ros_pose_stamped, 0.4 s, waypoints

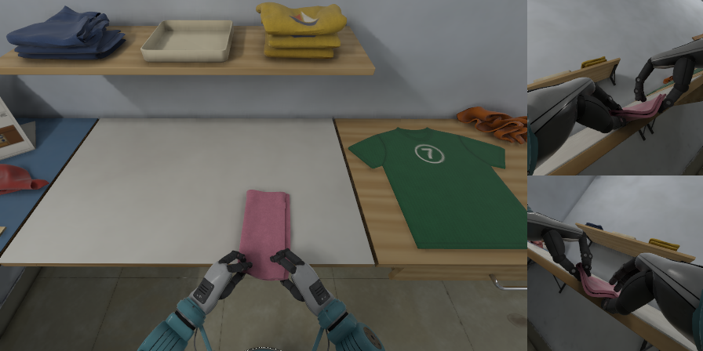R 340 -36 16, 57 58 -58, 58 21 78, 29, tips 15 23 125, 21 70 126, 4 64 125. L 343 43 21, 58 -57 -58, -58 21 -79, 0, tips 15 -35 125, 22 -49 125, 2 -50 126. Base. Head 0 50. Camera 130 0 607, 65 0 -76, 0 -100 0
right_pose: {position: {x: 0.3405, y: -0.0360, z: 0.0163}, orientation: {x: 0.446, y: 0.769, z: 0.442, w: 0.117}}
right_gripper: {position: 0.0287}
right_thumb: {thumb_x: 0.0152, thumb_y: 0.0228, thumb_z: 0.1245}
right_index: {index_x: 0.0210, index_y: 0.0695, index_z: 0.1258}
right_middle: {middle_x: 0.0041, middle_y: 0.0635, middle_z: 0.1253}
left_pose: {position: {x: 0.3427, y: 0.0434, z: 0.0213}, orientation: {x: -0.447, y: 0.768, z: -0.443, w: 0.119}}
left_gripper: {position: 0.0000}
left_thumb: {thumb_x: 0.0153, thumb_y: -0.0348, thumb_z: 0.1250}
left_index: {index_x: 0.0223, index_y: -0.0490, index_z: 0.1253}
left_middle: {middle_x: 0.0016, middle_y: -0.0496, middle_z: 0.1256}
base: {forward: 0.0000, left: 0.0000, turn_left: 0.000}
head: {pan: -0.001, tilt: 0.867}

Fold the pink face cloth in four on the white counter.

right_pose: {position: {x: 0.3369, y: -0.0371, z: 0.0200}, orientation: {x: 0.446, y: 0.769, z: 0.442, w: 0.118}}
right_gripper: {position: 0.0122}
right_thumb: {thumb_x: 0.0152, thumb_y: 0.0306, thumb_z: 0.1246}
right_index: {index_x: 0.0210, index_y: 0.0580, index_z: 0.1259}
right_middle: {middle_x: 0.0041, middle_y: 0.0554, middle_z: 0.1253}
left_pose: {position: {x: 0.3427, y: 0.0434, z: 0.0212}, orientation: {x: -0.447, y: 0.768, z: -0.443, w: 0.119}}
left_thumb: {thumb_x: 0.0185, thumb_y: -0.0645, thumb_z: 0.1126}
left_index: {index_x: 0.0182, index_y: -0.0300, index_z: 0.1159}
left_middle: {middle_x: 0.0046, middle_y: -0.0392, middle_z: 0.1199}
base: {forward: 0.0000, left: 0.0001, turn_left: 0.000}
head: {pan: -0.001, tilt: 0.864}
